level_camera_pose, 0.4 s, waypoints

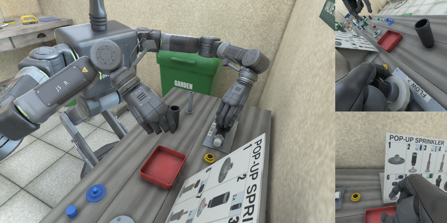R 3 324 390, 35 91 24, 57 -1 -82, 22, tips 15 21 124, 15 72 126, 7 44 74, -10 41 66, -21 39 60. L 232 429 570, 0 100 0, 69 0 73, 79, tips 16 0 124, 21 -94 125, 4 -94 125, -13 -94 122, -27 -93 108. Base. Camera 511, 1 58 81, 100 -2 0
R501581347535591524557499418022t500500500i500500500m500500500r500500500l500500500 L558607393500600500569500573079t500500500i500500500m500500500r500500500l500500500 B500500500

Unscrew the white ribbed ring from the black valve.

R501581347535591524557499418023 L558607392500600500585500553078t500501500i500501500l500498500
